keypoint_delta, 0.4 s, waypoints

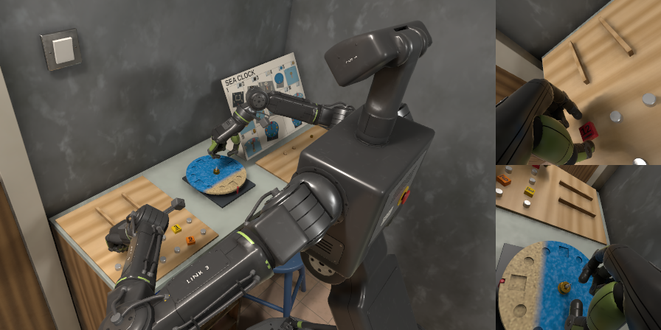R -7 773 1033, -1 100 -3, -91 -2 -42, 13, tips 16 28 107, 17 67 108, 7 44 68, -10 41 59, -22 41 55. L -223 830 673, 1 100 0, 79 0 -62, 19, tips 15 -23 125, 15 -71 126, 7 -44 74, -10 -40 66, -22 -39 59. Base. Camera 864, 6 61 79, 100 -9 0

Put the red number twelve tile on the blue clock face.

R631504594490486409476479431t501499500i501500500m499499506r500499506l501499505 L501499501497500502504500496t500500500i501499500r500500500l500500500 B500500500
